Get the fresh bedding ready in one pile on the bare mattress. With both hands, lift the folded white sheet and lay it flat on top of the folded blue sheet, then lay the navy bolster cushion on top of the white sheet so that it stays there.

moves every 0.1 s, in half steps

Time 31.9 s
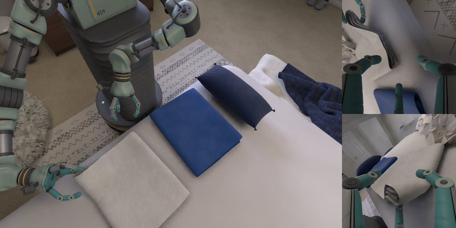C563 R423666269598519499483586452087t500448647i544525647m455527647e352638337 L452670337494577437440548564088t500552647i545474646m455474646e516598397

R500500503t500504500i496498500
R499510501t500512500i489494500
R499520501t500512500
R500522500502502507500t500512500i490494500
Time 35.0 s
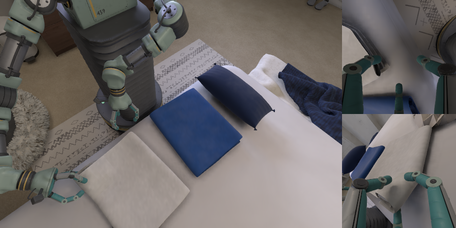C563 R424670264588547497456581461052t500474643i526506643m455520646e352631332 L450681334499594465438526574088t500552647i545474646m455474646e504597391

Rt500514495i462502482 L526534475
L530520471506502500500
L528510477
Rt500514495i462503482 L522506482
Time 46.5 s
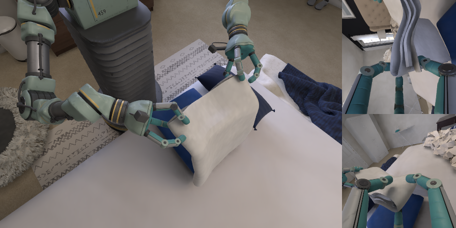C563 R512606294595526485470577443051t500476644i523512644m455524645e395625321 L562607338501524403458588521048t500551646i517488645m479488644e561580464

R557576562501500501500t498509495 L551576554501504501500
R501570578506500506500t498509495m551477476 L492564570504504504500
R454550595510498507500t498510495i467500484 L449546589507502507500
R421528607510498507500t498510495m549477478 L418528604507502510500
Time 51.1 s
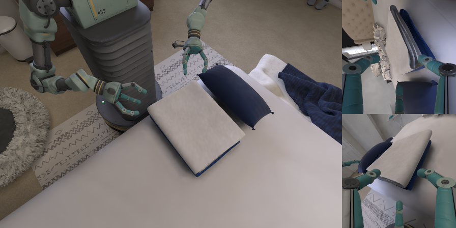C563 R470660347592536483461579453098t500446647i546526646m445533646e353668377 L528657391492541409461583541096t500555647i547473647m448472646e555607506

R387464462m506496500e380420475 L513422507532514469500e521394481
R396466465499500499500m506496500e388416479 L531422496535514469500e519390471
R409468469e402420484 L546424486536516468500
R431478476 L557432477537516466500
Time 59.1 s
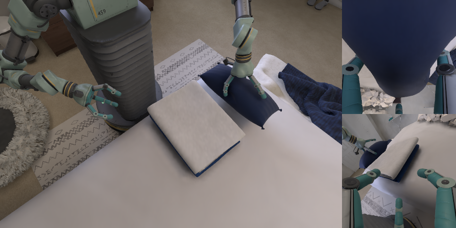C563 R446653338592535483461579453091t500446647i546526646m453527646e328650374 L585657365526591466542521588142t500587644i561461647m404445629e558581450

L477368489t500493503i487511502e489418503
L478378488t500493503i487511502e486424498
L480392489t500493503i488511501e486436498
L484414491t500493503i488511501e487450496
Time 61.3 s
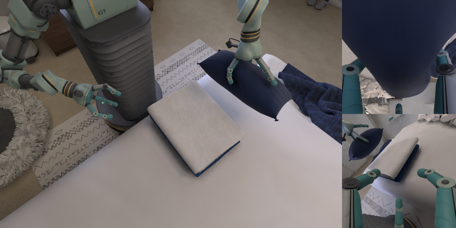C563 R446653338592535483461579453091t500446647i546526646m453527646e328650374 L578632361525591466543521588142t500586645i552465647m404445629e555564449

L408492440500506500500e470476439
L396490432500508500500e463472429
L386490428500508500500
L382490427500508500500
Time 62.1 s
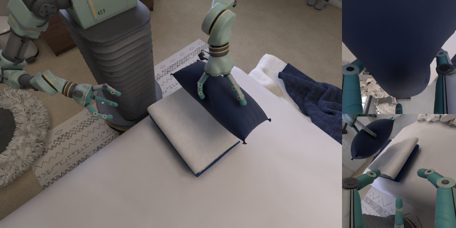C563 R446653338592535483461579453091t500446647i546526646m453527646e328650375 L546629339522591464549521584142t500586645i552465647m404445629e542558427

L404508439500508500500e443498429
L421520450
L444536466499504501500
L463546478
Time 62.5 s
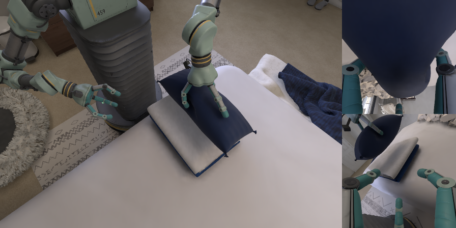C563 R446653338592535483461579453091t500446647i546526646m453527646e328650374 L532631329521591464552521583142t500586645i552465647m404445629e535559417

L479550491t500493503
L489544497499502499500
L493532502
hold
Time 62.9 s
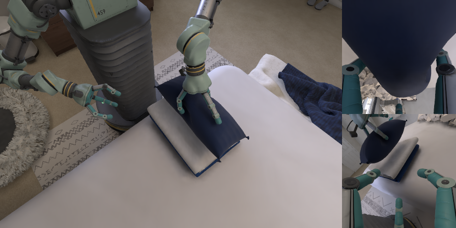C563 R446653338592535483461579453091t500446647i546526646m453527646e328650374 L530638328521591463553521582142t500586645i552465647m404445629e534563415

hold
hold
hold
hold
L500502503t500509493i535486490m514508510
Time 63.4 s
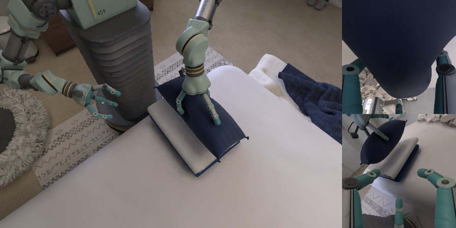C563 R446653338592535483461579453091t500446647i546526646m453527646e328650374 L529639328521591463553521582142t500586645i553465647m405445629e534564414

Lt500520484i547479478m506504504
Lt500527476i552476465m498499498
Lt500522478i535484466m492496494
Lt500509491i508495491m493496494
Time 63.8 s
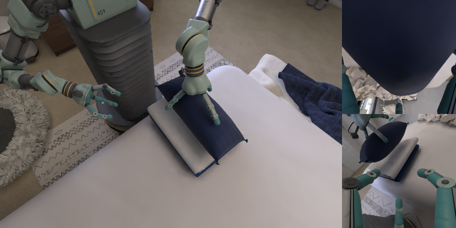C563 R446653338592535483461579453091t500446647i546526646m453527646e328650374 L529639328521591463553521582142t500608627i603443622m404445629e534564414

Lt500502498i497500502m498499498
Lt500502499i492503508m501500500
Lt500502499i494503506m501501501
Lt500502499i498501501
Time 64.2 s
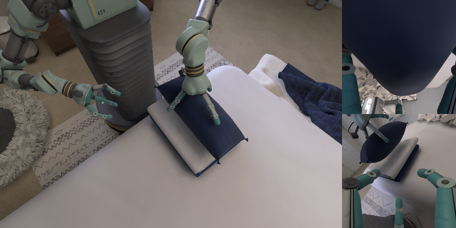C563 R446653338592535483461579453091t500446647i546526646m453527646e328650374 L529639328521591463553521582142t500608627i594446631m405445629e534564414

Li500500498
L503502503i501499496
Li502498494
L503502503i502498493
Li505497490
Li507496488
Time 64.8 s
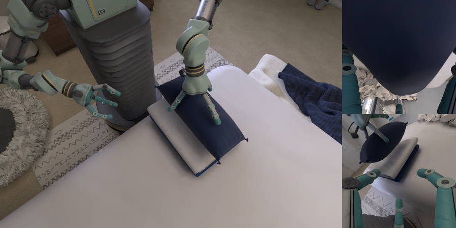C563 R446653338592535483461579453091t500446647i546526646m453527646e328650374 L530639328521591463553521582142t500609627i593446632m404445628e534564414

Li508496486
Li508496485
Li508496485
Li506497487
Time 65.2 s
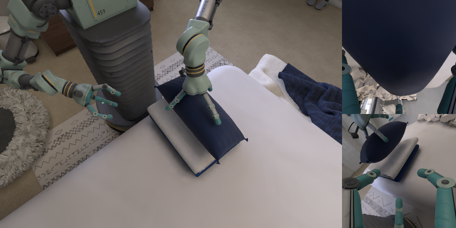C563 R446653338592535483461579453091t500446647i546526646m453527646e328650374 L530639328521591463553521582142t500609627i601442623m404445628e534564414

L499492504i497502501
L499478507i494504507
L496454510i493504507
L493430516
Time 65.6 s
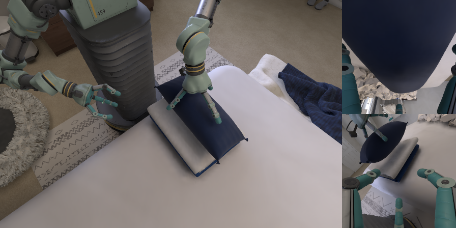C563 R446653338592535483461579453091t500446647i546526646m453527646e328650374 L530636328521591463553521582142t500609627i595445630m404445628e534562415

L491408519
L489396523e487428526
L485392527e485426530
L480394536
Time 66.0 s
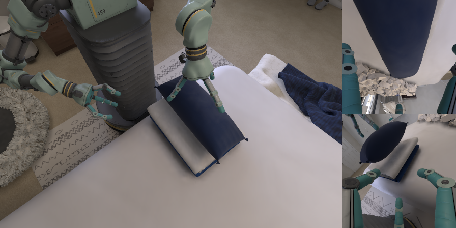C563 R446653338592535483461579453091t500446647i546526646m453527646e328650374 L528622331521590463553521582142t500609627i592447633m404445628e533552419

L467402552
L452416571
L443434584
L439452588
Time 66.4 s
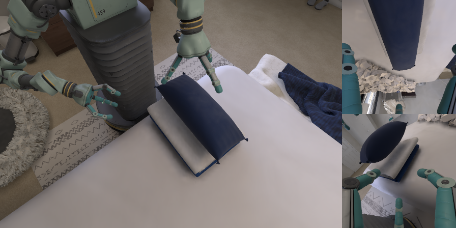C563 R446653338592535483461579453091t500446647i546526646m453527646e328650374 L522608339521590463553521582142t500609627i592447633m404445628e532541427

L444468579
L456478563
L471488542
L485494524
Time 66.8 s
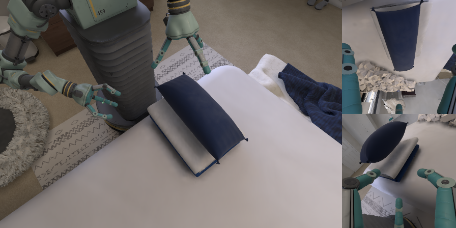C563 R446653338592535483461579453091t500446647i546526646m453527646e328650374 L514603350521590463553521582142t500609627i592447633m404445628e530534434

hold
hold
hold
hold
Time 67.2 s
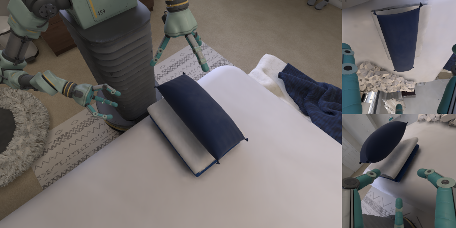C563 R446653338592535483461579453091t500446647i546526646m453527646e328650374 L514603351521591463553521582142t500609627i592447633m404445628e530533435

hold
hold
hold
hold
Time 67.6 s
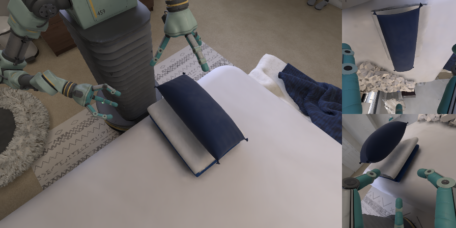C563 R446653338592535483461579453091t500446647i546526646m453527646e328650374 L514602351521591463553521582142t500609627i592447633m404445628e530533435

hold
hold
hold
hold
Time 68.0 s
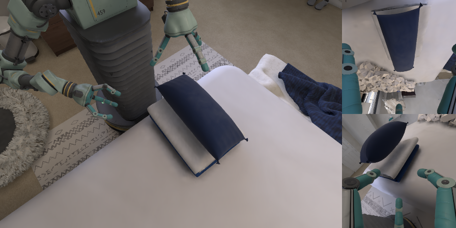C563 R446653338592535483461579453091t500446647i546526646m453527646e328650374 L514602351521591463553521582142t500609627i592447633m404445628e530533435

done
